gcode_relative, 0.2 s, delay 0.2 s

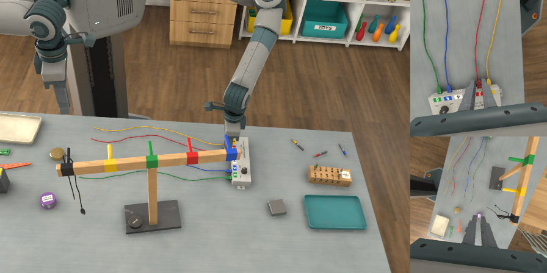R 534 -344 1194, 1 -1 -100, 91 -42 1, 13. L 640 156 820, 0 0 -100, -81 58 0, 18. Camera 1377 -566 2022, -51 43 -75, 57 82 8

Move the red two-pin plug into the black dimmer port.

T1 G91 G1 X-0.8 Y0.3 Z-0.1
T2 G91 G1 X0.1 Y0.0 Z0.0
